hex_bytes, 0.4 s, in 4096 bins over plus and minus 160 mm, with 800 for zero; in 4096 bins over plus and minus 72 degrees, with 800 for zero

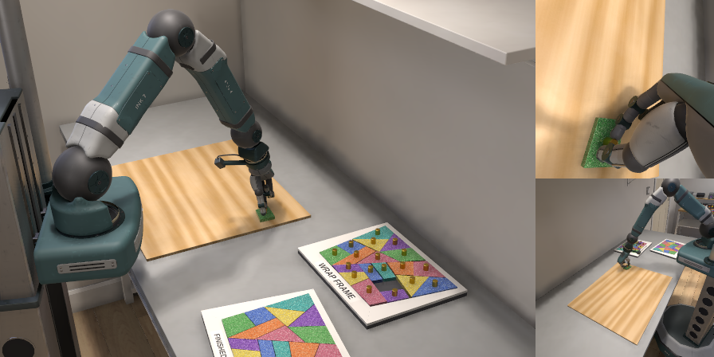R -41 959 1675, 15 92 -35, 22 32 92, 5, tips 21 22 125, 21 43 117, 5 40 64. Base. Camera 985, -2 46 89, 100 4 0

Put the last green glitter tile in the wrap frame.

73088080B861A54B06FFF800800800800800800800800800800800800
